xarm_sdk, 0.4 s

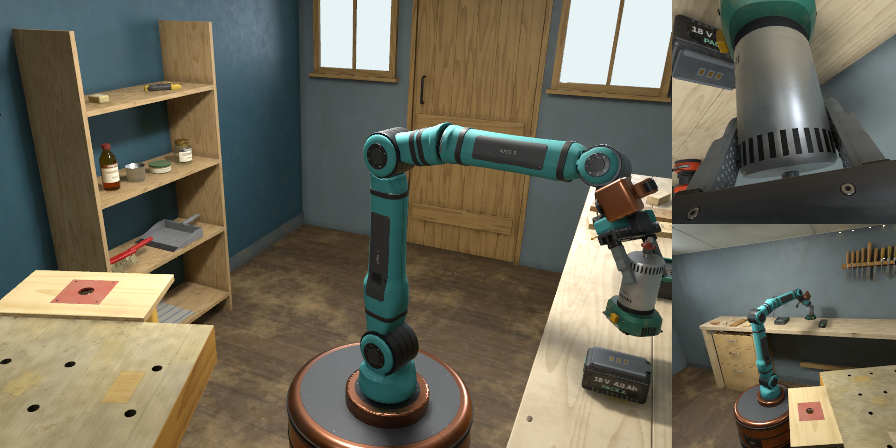R 670 248 1131, 64 2 -77, -3 100 0, 65. Camera 1428 -619 1630, -88 29 -37, 31 95 0
arm.set_servo_cartesian([669.6, 248.1, 1130.8, -180.0, 39.9, -178.3])
arm.set_gripper_position(499)

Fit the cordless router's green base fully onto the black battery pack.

arm.set_servo_cartesian([698.7, 211.4, 1141.1, -180.1, 40.4, -156.8])
arm.set_gripper_position(422)
